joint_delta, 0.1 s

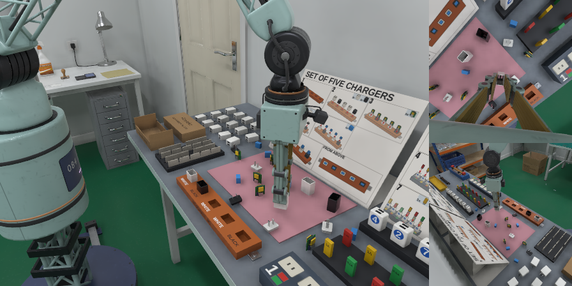R joints 21 46 104 0 29 5, 752 -275 75, 1 0 -100, -44 -90 0, 21. Torso joints 157. Base. Camera 573 -895 536, 3 89 -45, 100 -6 -5

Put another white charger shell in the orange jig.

R503459553499492587479 B500500500
